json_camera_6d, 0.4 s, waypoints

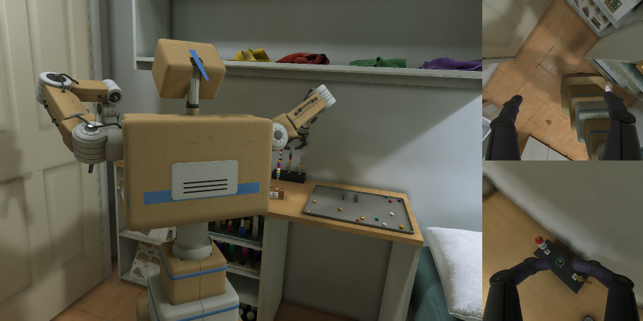R 263 -56 1707, -23 65 72, 94 -3 33, 27, tips 0 -22 130, 0 21 130. L -514 32 1302, -5 97 25, 91 -5 41, 126, tips 0 75 146, 0 -74 147. Base. Camera 521, 5 -97 -25
{"right": {"position": [0.263, -0.056, 1.707], "rotation": [-0.236, -0.758, 0.607, 0.944, -0.030, 0.329], "gripper": 0.027, "thumb": [0.000, -0.022, 0.130], "index": [0.000, 0.021, 0.130]}, "left": {"position": [-0.514, 0.032, 1.302], "rotation": [-0.407, -0.248, 0.879, 0.912, -0.053, 0.408], "gripper": 0.126, "thumb": [0.000, 0.075, 0.146], "index": [0.000, -0.074, 0.147]}, "base": [0.000, 0.000, 0.000]}

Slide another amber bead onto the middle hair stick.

{"right": {"position": [0.293, -0.052, 1.631], "rotation": [0.123, -0.749, 0.651, 0.992, 0.081, -0.094], "gripper": 0.027, "thumb": [0.000, -0.023, 0.130], "index": [0.000, 0.022, 0.130]}, "left": {"position": [-0.514, 0.032, 1.301], "rotation": [-0.407, -0.250, 0.878, 0.912, -0.054, 0.407], "gripper": 0.126, "thumb": [0.000, 0.075, 0.146], "index": [0.000, -0.074, 0.147]}, "base": [0.000, 0.000, 0.000]}
